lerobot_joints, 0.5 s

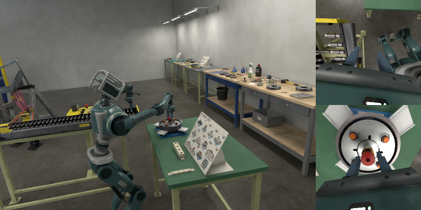R joints 99 4 -93 50 -80 94 -134, 577 -30 131, -1 1 -100, 0 100 1, 47. L joints 105 71 -77 122 -71 109 24, 342 297 202, 0 -1 -100, -50 -86 1, 50. Torso joints 352. Base. Camera -357 -1586 819, 45 85 -29, 87 -49 -8
{"right_j1.pos": 99.3, "right_j2.pos": 4.4, "right_j3.pos": -93.4, "right_j4.pos": 50.2, "right_j5.pos": -80.4, "right_j6.pos": 93.8, "right_j7.pos": -134.3, "right_grip.pos": 42, "left_j1.pos": 105.0, "left_j2.pos": 71.1, "left_j3.pos": -77.5, "left_j4.pos": 121.8, "left_j5.pos": -70.8, "left_j6.pos": 109.2, "left_j7.pos": 24.3, "left_grip.pos": 46, "t1.pos": 352.1, "forward.pos": 0.0, "left.pos": 0.0, "turn_left.pos": 0.0}

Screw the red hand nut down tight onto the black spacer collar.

{"right_j1.pos": 99.4, "right_j2.pos": 4.9, "right_j3.pos": -93.5, "right_j4.pos": 51.0, "right_j5.pos": -80.4, "right_j6.pos": 93.4, "right_j7.pos": -129.1, "right_grip.pos": 24, "left_j1.pos": 105.1, "left_j2.pos": 71.1, "left_j3.pos": -77.5, "left_j4.pos": 121.8, "left_j5.pos": -70.8, "left_j6.pos": 109.2, "left_j7.pos": 24.3, "left_grip.pos": 46, "t1.pos": 352.1, "forward.pos": 0.2, "left.pos": 0.0, "turn_left.pos": 0.0}
